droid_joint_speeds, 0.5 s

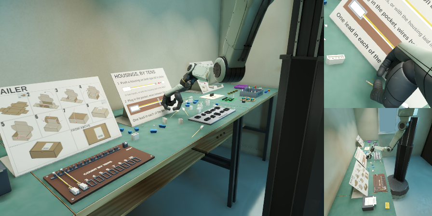R joints 81 19 71 33 -70 -60, 283 -542 818, 2 1 -100, 90 -44 2, 2, tips 22 41 129, 24 71 131, 8 52 89, -14 48 79. Torso joints 737. Base. Camera 427 632 1157, -7 -96 -26, -100 8 -2

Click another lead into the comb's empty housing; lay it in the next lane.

[0.01, 0.03, -0.12, 0.03, 0.08, -0.04, 0.99, 0.000, 0.000, 0.000, 0.000, 0.000, 0.000, 0.000, 0.000, 0.000, 0.000, 0.000, 0.000, 0.000, 0.000, 0.000, 0.000]
